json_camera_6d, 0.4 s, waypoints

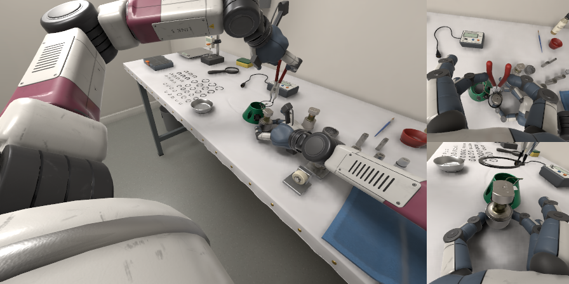R 182 -56 612, -30 -33 90, 90 -40 16, 41, tips 0 -30 145, 23 77 145, 0 29 146, -23 77 145. L 201 -222 515, 64 14 76, 61 51 -61, 31, tips 0 25 130, 23 -77 145, 0 -24 133, -23 -78 145. Camera 385, 0 -75 -66
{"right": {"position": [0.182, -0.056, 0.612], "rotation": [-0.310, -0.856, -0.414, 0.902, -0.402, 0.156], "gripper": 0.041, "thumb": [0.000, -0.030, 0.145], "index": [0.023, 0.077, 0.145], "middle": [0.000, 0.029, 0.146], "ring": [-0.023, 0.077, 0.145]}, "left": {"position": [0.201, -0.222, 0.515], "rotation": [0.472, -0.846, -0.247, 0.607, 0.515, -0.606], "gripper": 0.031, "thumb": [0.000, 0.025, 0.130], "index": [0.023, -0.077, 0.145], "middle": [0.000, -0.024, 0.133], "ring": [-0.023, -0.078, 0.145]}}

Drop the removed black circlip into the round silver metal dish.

{"right": {"position": [0.182, -0.056, 0.612], "rotation": [-0.312, -0.855, -0.414, 0.902, -0.404, 0.155], "gripper": 0.049, "thumb": [0.000, -0.034, 0.145], "index": [0.023, 0.078, 0.145], "middle": [0.000, 0.033, 0.147], "ring": [-0.023, 0.078, 0.145]}, "left": {"position": [0.140, -0.244, 0.541], "rotation": [0.384, -0.905, -0.185, 0.770, 0.424, -0.477], "gripper": 0.015, "thumb": [0.000, 0.009, 0.121], "index": [0.023, -0.077, 0.145], "middle": [0.000, 0.002, 0.117], "ring": [-0.023, -0.078, 0.145]}}
